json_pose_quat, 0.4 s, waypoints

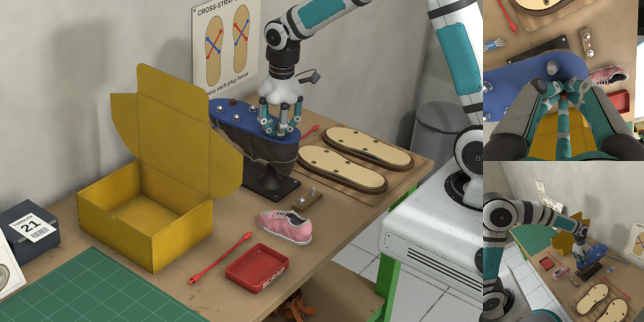R 577 -14 1008, 0 0 -100, -27 96 0, 10, tips 0 -13 146, 13 -4 147, 7 11 147, -7 10 146, -12 -4 146. Base. Camera -311 1224 1906, 52 -65 -55, -77 -64 3
{"arm": {"position": [0.577, -0.014, 1.008], "rotation": [0.002, -0.135, 0.991, -0.002], "gripper": 0.010, "thumb": [0.000, -0.013, 0.146], "index": [0.013, -0.004, 0.147], "middle": [0.007, 0.011, 0.147], "ring": [-0.007, 0.010, 0.146], "little": [-0.012, -0.004, 0.146]}, "base": [0.000, 0.000, 0.000]}

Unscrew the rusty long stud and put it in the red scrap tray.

{"arm": {"rotation": [0.001, -0.429, 0.903, -0.001], "gripper": 0.000, "thumb": [0.000, -0.001, 0.139], "index": [-0.006, 0.001, 0.135], "middle": [-0.001, -0.007, 0.135], "ring": [0.005, -0.003, 0.135], "little": [0.005, 0.003, 0.135]}}
